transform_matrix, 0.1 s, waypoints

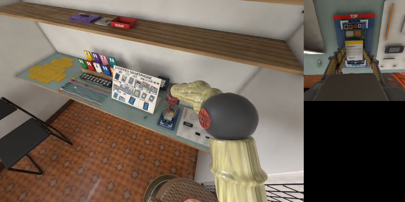R 499 352 853, 1 1 -100, 15 -99 0, 61. Camera 41 234 1613, 52 31 -79, 52 -86 0
matrix: 0.989 0.150 0.006 0.499 0.150 -0.989 0.006 0.352 0.007 -0.005 -1.000 0.853; gripper: 0.061

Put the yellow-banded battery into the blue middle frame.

matrix: 0.987 0.159 0.002 0.500 0.159 -0.987 0.005 0.352 0.003 -0.004 -1.000 0.845; gripper: 0.058
